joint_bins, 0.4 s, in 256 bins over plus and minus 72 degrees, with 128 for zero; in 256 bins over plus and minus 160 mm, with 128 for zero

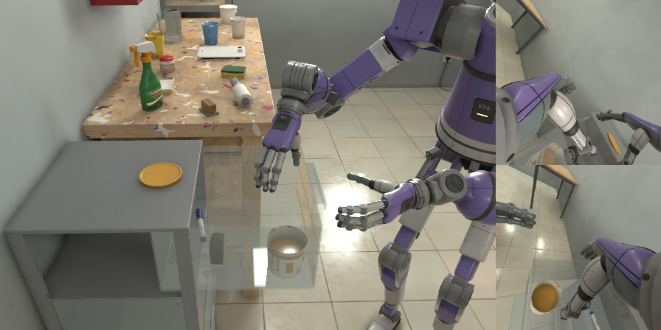R joints 47 38 -7 113 44 -84 11, 524 -251 279, 4 8 -100, 97 22 6, 96, tips 15 -19 119, 21 113 120, 4 113 122, -13 114 118. L joints 33 12 -45 107 -37 -25 139, 497 -107 287, 40 -91 -4, -91 -40 0, 96, tips 15 20 119, 21 -114 119, 4 -114 121, -12 -115 117. Torso joints 440. Camera 1116 205 780, -61 -58 -54, -69 72 0

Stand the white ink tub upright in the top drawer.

done
